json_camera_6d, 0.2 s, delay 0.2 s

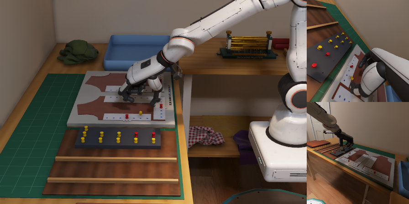R -47 1 1532, -4 74 67, -100 -3 -2, 38, tips 22 22 174, 23 100 158, 8 62 105, -14 57 94, -30 56 84. Base. Camera 785, 1 -89 -46
{"arm": {"position": [-0.047, 0.001, 1.532], "rotation": [-0.006, 0.671, -0.741, -0.999, -0.033, -0.022], "gripper": 0.038, "thumb": [0.022, 0.022, 0.174], "index": [0.023, 0.100, 0.158], "middle": [0.008, 0.062, 0.105], "ring": [-0.014, 0.057, 0.094], "little": [-0.030, 0.056, 0.084]}, "base": [0.000, 0.000, 0.000]}

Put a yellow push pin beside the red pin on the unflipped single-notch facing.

{"arm": {"position": [-0.046, -0.003, 1.539], "rotation": [-0.008, 0.634, -0.773, -0.999, -0.029, -0.014], "gripper": 0.020, "thumb": [0.024, 0.037, 0.155], "index": [0.025, 0.090, 0.156], "middle": [0.008, 0.062, 0.105], "ring": [-0.014, 0.057, 0.094], "little": [-0.030, 0.056, 0.084]}, "base": [0.000, 0.000, 0.000]}
